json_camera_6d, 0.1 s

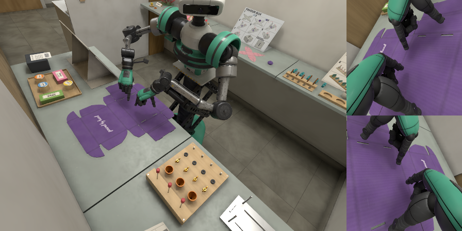R -257 -135 1045, -11 68 73, 1 73 -68, 66, tips 13 -9 124, 15 102 125, 6 43 75, -10 40 66, -21 39 60. L -161 -61 990, -11 68 73, 99 7 9, 62, tips 17 7 125, 15 -97 126, 6 -44 75, -10 -40 66, -21 -40 59. Base. Camera 1574, 11 -68 -73
{"right": {"position": [-0.257, -0.135, 1.045], "rotation": [0.993, 0.074, 0.088, 0.006, 0.730, -0.683], "gripper": 0.066, "thumb": [0.013, -0.009, 0.124], "index": [0.015, 0.102, 0.125], "middle": [0.006, 0.043, 0.075], "ring": [-0.010, 0.040, 0.066], "little": [-0.021, 0.039, 0.060]}, "left": {"position": [-0.161, -0.061, 0.990], "rotation": [-0.005, -0.731, 0.682, 0.994, 0.073, 0.085], "gripper": 0.062, "thumb": [0.017, 0.007, 0.125], "index": [0.015, -0.097, 0.126], "middle": [0.006, -0.044, 0.075], "ring": [-0.010, -0.040, 0.066], "little": [-0.021, -0.040, 0.059]}, "base": [0.000, 0.000, 0.000]}

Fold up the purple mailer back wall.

{"right": {"position": [-0.257, -0.139, 1.040], "rotation": [0.993, 0.073, 0.087, 0.006, 0.732, -0.682], "gripper": 0.065, "thumb": [0.015, -0.007, 0.124], "index": [0.015, 0.102, 0.125], "middle": [0.006, 0.043, 0.075], "ring": [-0.010, 0.040, 0.067], "little": [-0.021, 0.039, 0.060]}, "left": {"position": [-0.160, -0.065, 0.985], "rotation": [-0.005, -0.732, 0.681, 0.994, 0.071, 0.083], "gripper": 0.063, "thumb": [0.016, 0.008, 0.125], "index": [0.015, -0.101, 0.125], "middle": [0.006, -0.043, 0.075], "ring": [-0.010, -0.040, 0.067], "little": [-0.021, -0.039, 0.060]}, "base": [0.000, 0.000, 0.000]}
